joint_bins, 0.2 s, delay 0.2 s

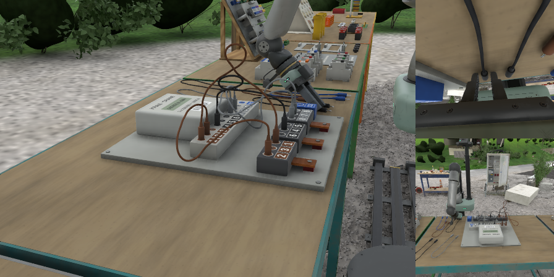R joints -17 45 -12 115 21 67 -1, 337 79 819, -69 13 -71, -19 -98 0, 21. Torso joints 503. Base. Camera 195 1307 1170, 34 -87 -35, -93 -36 -1

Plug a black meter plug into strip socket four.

128 128 128 128 128 128 128 0 128 128 128 128
